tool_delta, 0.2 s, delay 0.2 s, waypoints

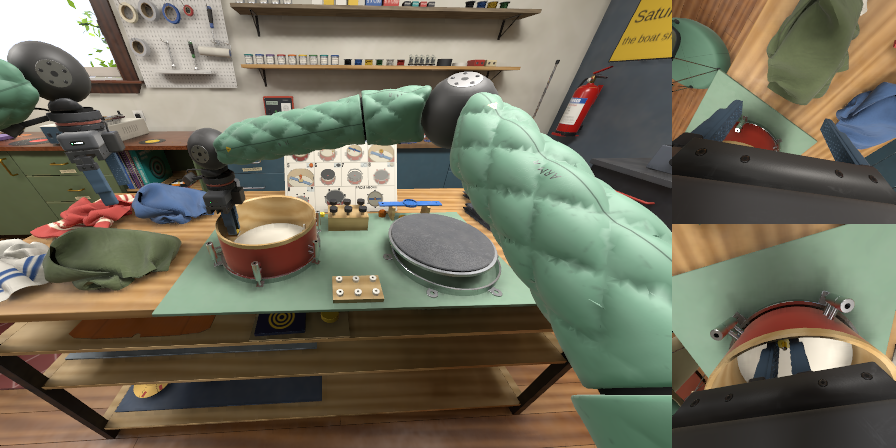R -276 339 513, 1 100 0, -3 0 100, 16. L -478 202 459, 0 100 0, -48 0 87, 110. Base. Head 1 32. Camera 422, 0 54 84, 100 -1 0

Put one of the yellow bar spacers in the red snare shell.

R500500503500501499484 L500500500500499499500 B500501500 E501500
